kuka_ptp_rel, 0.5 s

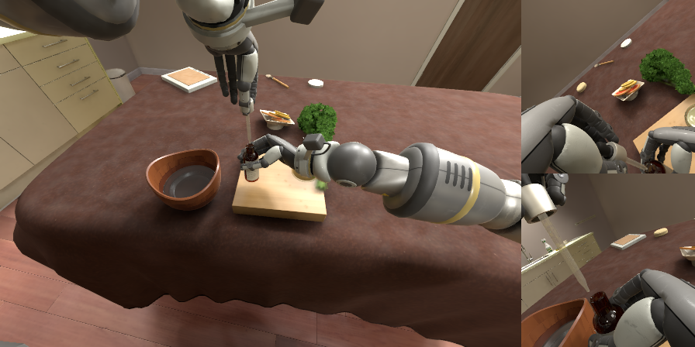R joints 90 45 -79 122 -135 22 -80, 575 64 104, -22 89 -39, 97 25 3, 12, tips 13 22 104, 18 47 105, 4 47 106, -11 53 101, -24 51 92. L joints 136 36 -82 125 76 -96 87, 572 50 234, 1 -1 -100, -100 0 -1, 17, tips 12 -23 105, 18 -52 105, 3 -53 105, -10 -48 102, -23 -49 92. Torso joints 154. Camera 286 6 384, 67 5 -74, 8 -100 0

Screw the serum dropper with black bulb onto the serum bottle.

R: PTP_REL {A1 -0.13, A2 -0.03, A3 -0.07, A4 -0.10, A5 -0.04, A6 -0.09, A7 -0.03}
R: GRIP(0.0)
R: SET_little({little_x 0.1, little_y -0.9, little_z -0.2})
L: PTP_REL {A1 -2.05, A2 -0.13, A3 -3.02, A4 -1.01, A5 -1.58, A6 2.24, A7 -0.81}
L: GRIP(2.0)
